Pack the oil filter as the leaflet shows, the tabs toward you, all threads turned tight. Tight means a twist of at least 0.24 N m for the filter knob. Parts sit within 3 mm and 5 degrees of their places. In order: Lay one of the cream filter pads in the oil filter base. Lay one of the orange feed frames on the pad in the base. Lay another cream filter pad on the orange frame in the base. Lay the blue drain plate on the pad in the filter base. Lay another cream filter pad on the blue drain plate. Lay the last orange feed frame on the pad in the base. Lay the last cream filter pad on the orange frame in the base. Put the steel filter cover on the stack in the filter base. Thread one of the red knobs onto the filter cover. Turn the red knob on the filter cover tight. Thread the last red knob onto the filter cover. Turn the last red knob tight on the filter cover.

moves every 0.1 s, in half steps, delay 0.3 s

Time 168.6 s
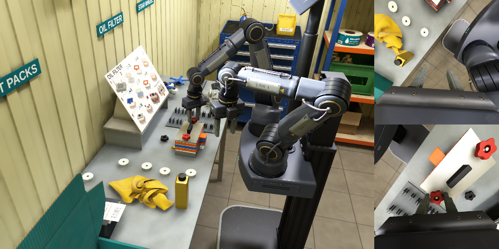C532 R514700577500600500407500464035e575594590 L540658488500600500593500536052e611602456

R501500504500612500500
R501500504500612500500
R501500504500610500500
R501500504500610500500e505516438
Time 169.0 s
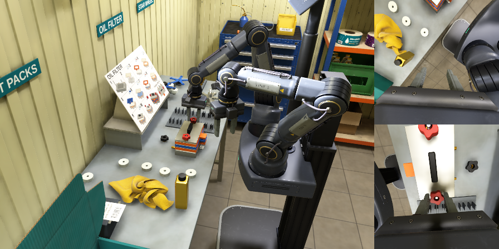C532 R514700577500600500416500555035e577594580 L540658488500600500593500536052e611602456

R503500503500600500510e506526422
R503500501500564500508
hold
hold
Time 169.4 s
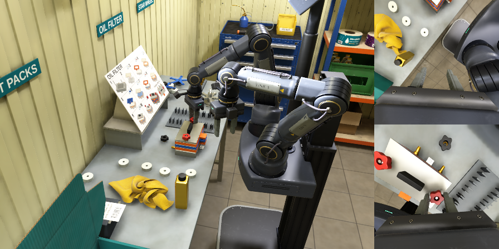C532 R514700577499600500473500596035e578598567 L540658488500600500593500536052e611602456

hold
R501500502500500500500
hold
hold
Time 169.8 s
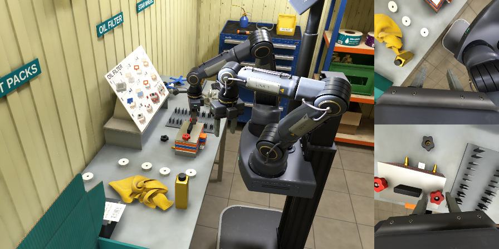C532 R514700577499600500491500600043e579599564 L540658488500600500593500535052e611602456

hold
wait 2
R503498501500454500500
R503498501500408500500
R501500504500392500500
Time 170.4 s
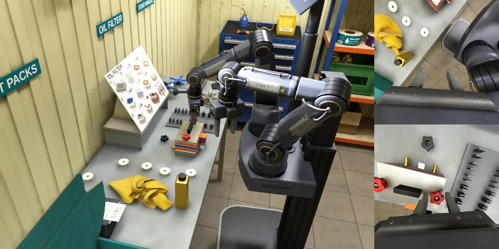C532 R513700577499600500492500600043e578599564 L540658488500600500593500536052e611602456

R503500501500392500500
R503498501501390502500
R503498501501390502500
R503498501502392499500
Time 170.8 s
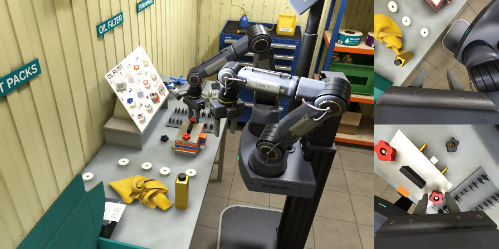C532 R514700577500600500426500567043e577596575 L540658488500600500593500536052e611602456

R503500501502392499500
R501500502500390500500
R503498501500392500500
R503498501500392500500
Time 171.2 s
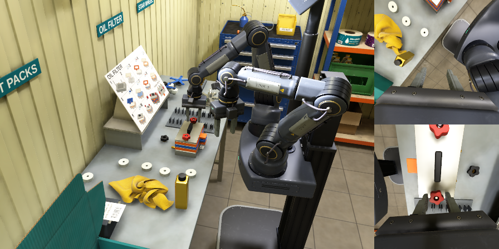C532 R514700577499600501401500489043e576594586 L540658488500600500593500536052e611602456

R503500501500392500500
R503500501500392500500
R503498501502392499500
R503498501502392499500e493504524
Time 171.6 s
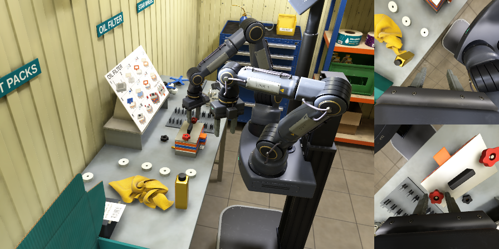C532 R514700577499600500440500420043e574594595 L540658488500600500593500536052e611602456

R503498501500390500500
R503498501500390500500
R503500501500390500500
R501500502500390500500
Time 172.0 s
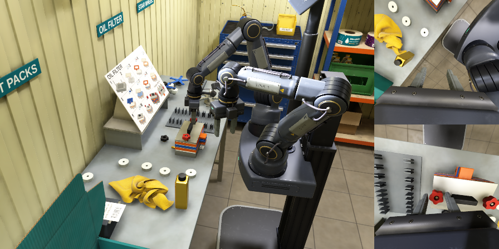C532 R514700577500600500529500404043e572594601 L540658488500600500593500536052e611602456

R501498502502392499500
R502498499502390499500
R502500499500390500500
R503500501500390500500
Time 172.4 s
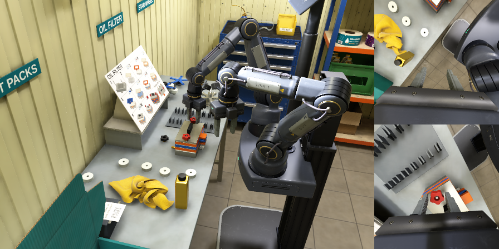C532 R514700578500600500585500448043e570596608 L540658488500600500593500536052e611602456

R503498501500390500500
R503498501500392500500
R503500501500390500500e494506517
R503500501500392500500
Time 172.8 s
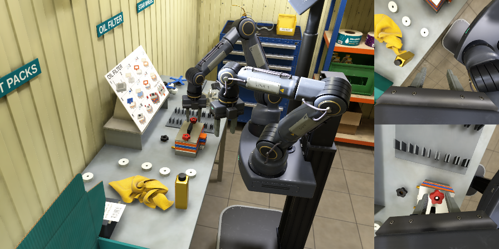C532 R514700577500600500593500538043e568598613 L540658488500600500593500536052e611602456

R502498499500390500500
R503498501501390502500
R503500501501400502500
R503500501500436500500
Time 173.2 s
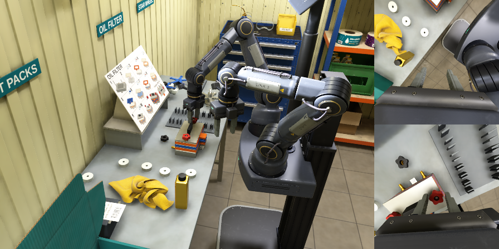C532 R514700577500600500535500594043e566600618 L540658488500600500593500536052e611602456

hold
R502498499500498500500
R502498499500500500481
hold
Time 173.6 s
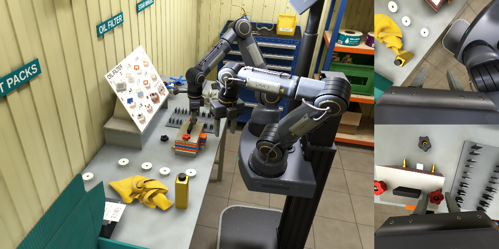C532 R514700578500600500497500600043e565601621 L540658488500600500593500536052e611602456

hold
hold
hold
hold
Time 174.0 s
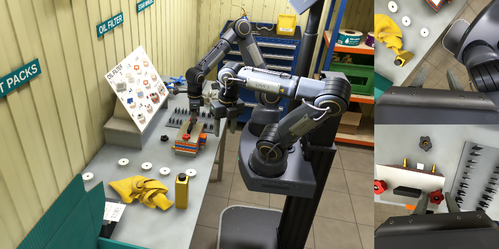C532 R514700577500600500497500600035e565601621 L540658488500600500593500536052e611602456

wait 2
R503500501500546500500
R503500501500594500500
R503500501498610501500
R503500501498610501500
R502500499498610501500
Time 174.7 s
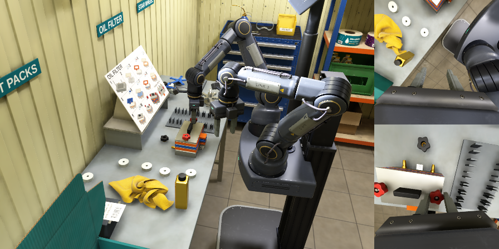C532 R514700577500600500520500598035e566600619 L540658488500600500593500536052e611602456

R500500500498610501500
R500500500498610501500
R500500500498610501500
R500500500498612501500
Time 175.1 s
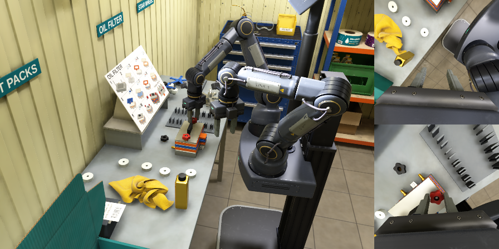C532 R514700577500600500591500540035e568598614 L540658488500600500593500536052e611602456

R500500500498612501500e512490470
R501500502498610501500
R501500502500610500500
R501500502500608500500
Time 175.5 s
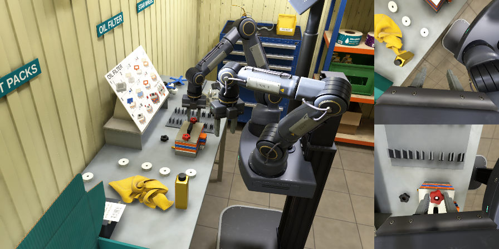C532 R514700577500600500592500460035e570596608 L540658488500600500593500536052e611602456

R501500502500610500500
R501500502498610501500
R501500502498610501500
R501500502498610501500
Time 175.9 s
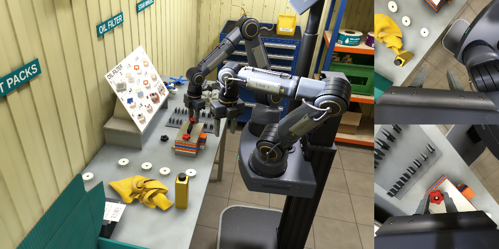C532 R514700577500600500541500409035e572595602 L540658488500600500593500536052e611602456

R501500502498610501500
R501500502498610501500
R501500502498612501500
R501500504498612501500e510500455
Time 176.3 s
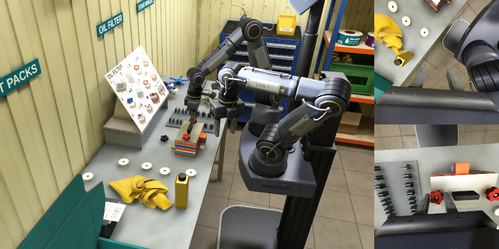C532 R514700577499600500451500413035e573594596 L540658488500600500593500536052e611602456

R501500504498608501500
R501500504500610500500
R501500504500610500500
R503500503500610500500
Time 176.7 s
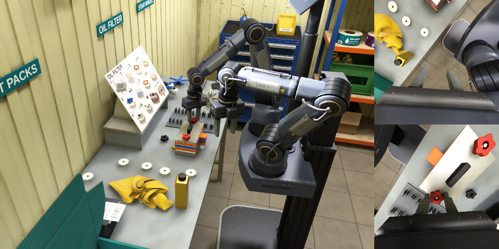C532 R514700577500600500402500479035e575594586 L540658488500600500593500536052e611602456

R503500503500610500500
R503500501500608500500
R503500501500612500500
R503500501500608500500
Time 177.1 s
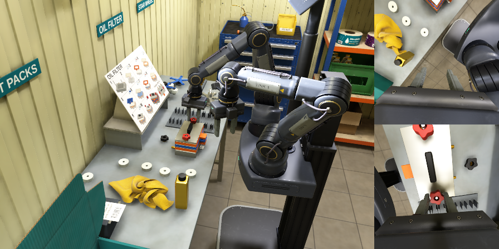C532 R514700577499600500413500549035e577595576 L540658488500600500593500536052e611602456

R503500501499600498510e504530428
R503500501500564500508
R503500501500522500500
hold
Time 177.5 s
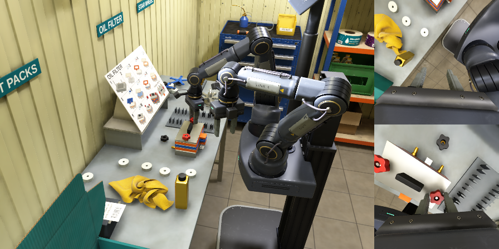C532 R514700577499600500478500598035e579600563 L540658488500600500593500536052e611602456

hold
hold
hold
hold
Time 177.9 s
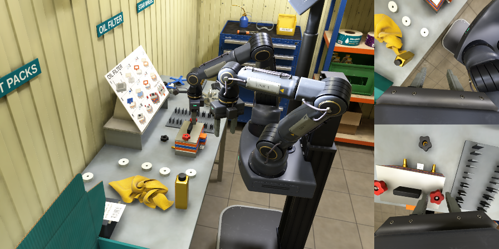C532 R514701577500600500497500600043e579601560 L540658488500600500593500536052e611602456

R503500501500454500500
R503500501500408500500
R501498504500394500500
R501498502501392502500
R501498502501394502500
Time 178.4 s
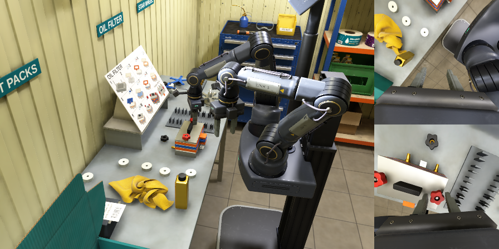C532 R514701577500600500454500589043e578599565 L540658488500600500593500536052e611602456

R503498501500394500500
R503498501502392499500
R501498502502390499500
R503498501500390500500
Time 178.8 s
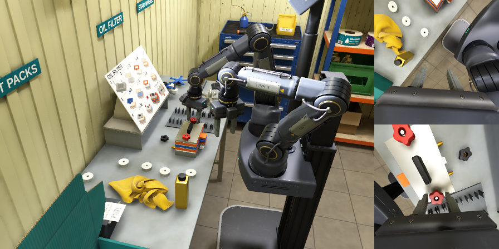C532 R514701577499600500407499538043e577595577 L540658488500600500593500536052e611602456

R503500501500394500500
R503500501500394500500
R503498501500394500500e494498533
R503498501500394500500
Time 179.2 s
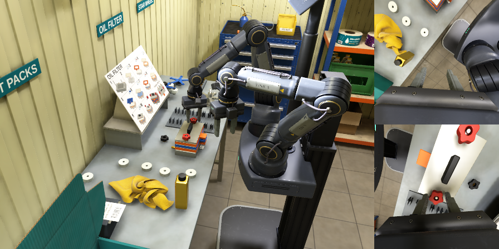C532 R514701577499600501410500456043e575594588 L540658488500600500593500536052e611602456

R503500501502390499500
R501500502502392499500
R501498502500394500500
R503498501500392500500
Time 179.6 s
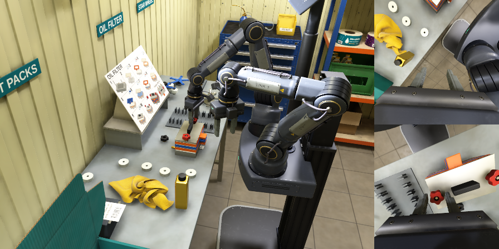C532 R514701577499600501480500402043e574594595 L540658488500600500593500536052e611602456

R503500501500390500500
R502500499500392500500
R502498499501392502500
R503498501503392501500
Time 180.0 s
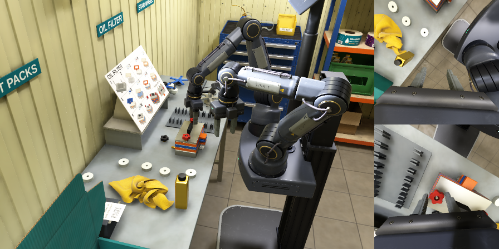C532 R514701577499600500549500413043e571595603 L540658488500600500593500536052e611602456

R503498501502392499500
R503500501500392500500
R503500501500390500500
R503498501502392499500e494506517
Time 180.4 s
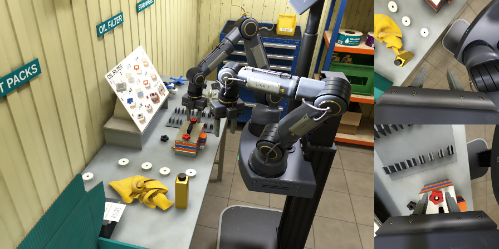C532 R514700577499600500597501477043e570596609 L540658488500600500593500536052e611602456

R500498500502392499500
R502500499500390500500
R503500501500392500500
R503498501501394502500
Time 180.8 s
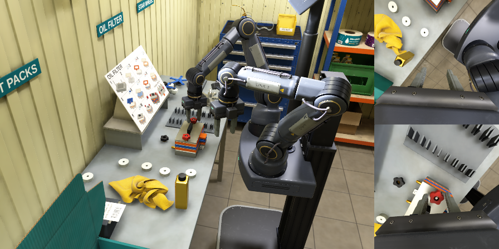C532 R514701577500600500576500565043e568598613 L540658488500600500593500536052e611602456

R503498501501392502500
R503500501502390499500
R503500501502400499500
R500498500500438500500
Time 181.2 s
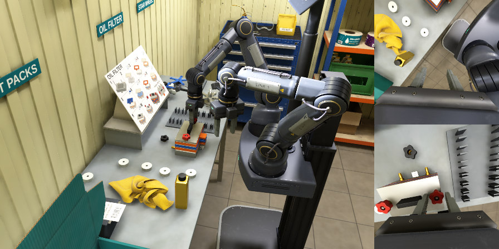C532 R514700577499600500515500599043e566600619 L540658488500600500593500536052e611602456

hold
hold
R503500501500500500481
hold
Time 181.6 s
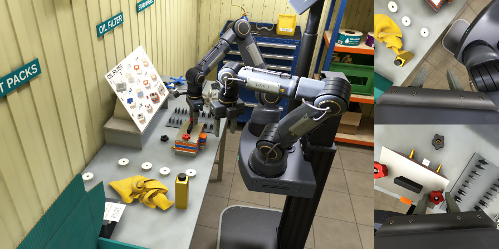C532 R514700577499600501467499594043e565602622 L540658488500600500593500536052e611602456

hold
hold
R503498501
hold
hold
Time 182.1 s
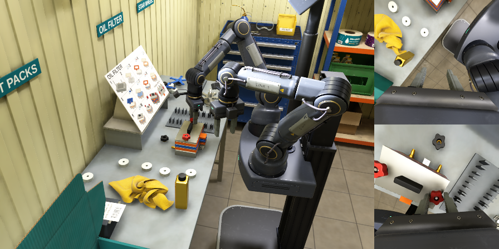C532 R514701577499600500467499594034e565602622 L540658488500600500593500536052e611602456

hold
R503498501500546500500
R503498501498592501500
R503498501498610501500
R503498501498610501500e510486472
R503498501498610501500
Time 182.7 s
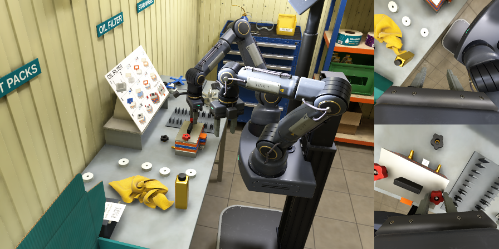C532 R514701577499600500491499600034e566601620 L540658488500600500593500536052e611602456

R502498499497606499500
R502498499497610499500
R502498499498610501500
R502498499498608501500
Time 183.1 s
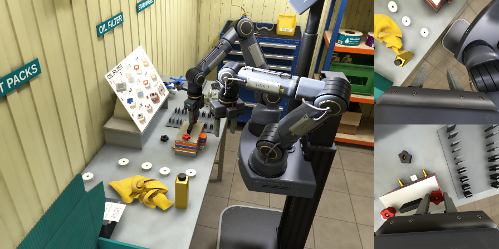C532 R514701577500600501567500575034e567598614 L540658488500600500593500536052e611602456

R500498500498608501500
R500498500498608501500
R500498500498608501500
R500498500498608501500e512492470
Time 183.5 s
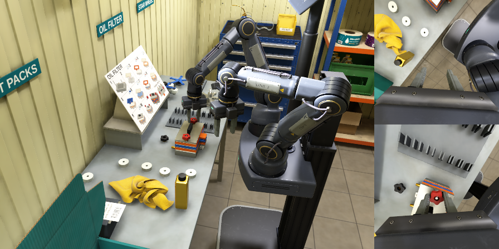C532 R514701577500600500599500490034e569596609 L540658488500600500593500536052e611602456

R500498500498608501500
R500498500498610501500
R500498500498608501500
R500498500498608501500
